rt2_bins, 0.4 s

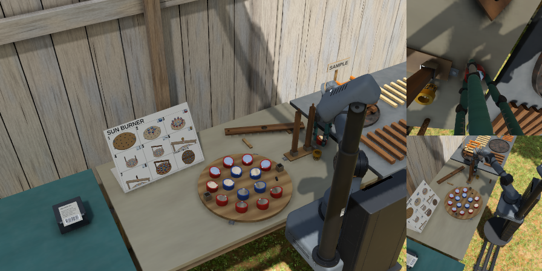R 587 -392 17, 0 0 -100, 88 -47 0, 52. Base. Camera -665 893 1409, 71 -35 -62, -47 -88 -4

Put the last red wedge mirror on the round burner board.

0 128 128 147 128 128 128 162 128 128 128
